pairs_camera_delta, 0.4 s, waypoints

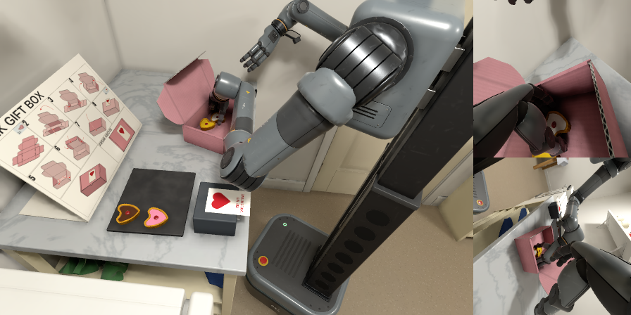R 57 -376 1014, -70 37 61, -23 69 -69, 83, tips 16 -3 124, 28 97 125, 6 97 125, -17 97 121. L -72 -168 1032, -20 70 69, 17 71 -68, 64, tips 17 -6 124, 27 -87 125, 6 -87 125, -13 -40 65. Base. Camera 646, 6 -70 -71

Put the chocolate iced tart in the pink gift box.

R: position x=+0 y=-1 z=-1 rotation rx=+0.2 ry=+0.1 rz=+0.3 grip=-1 thumb thumb_x=+0 thumb_y=+0 thumb_z=+0 index index_x=+0 index_y=+0 index_z=+0 middle middle_x=+0 middle_y=+0 middle_z=+0 ring ring_x=+0 ring_y=-1 ring_z=+0 | L: position x=+1 y=-10 z=-11 rotation rx=+0.1 ry=+0.4 rz=+0.6 grip=+1 thumb thumb_x=+0 thumb_y=+1 thumb_z=+0 index index_x=+0 index_y=-1 index_z=+0 middle middle_x=+0 middle_y=+0 middle_z=+0 ring ring_x=+0 ring_y=+0 ring_z=+1 | base forward=+0 left=+0 turn_left=+0.0
